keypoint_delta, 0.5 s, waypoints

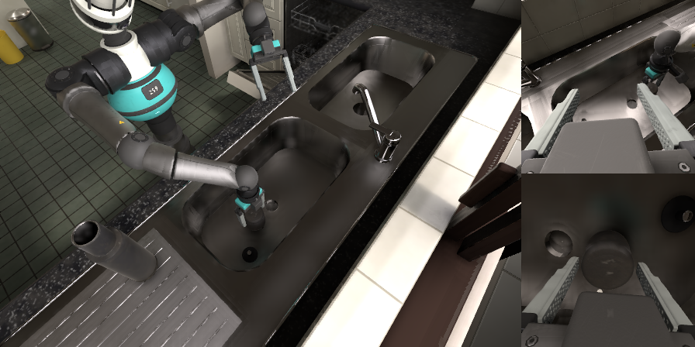R -85 823 380, -1 100 1, -67 0 -75, 80. L 15 512 615, 26 54 -80, -95 0 -31, 80. Camera 880, -6 83 55, 100 7 0

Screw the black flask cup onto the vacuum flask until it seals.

R500525500501501500501501500 L500500500
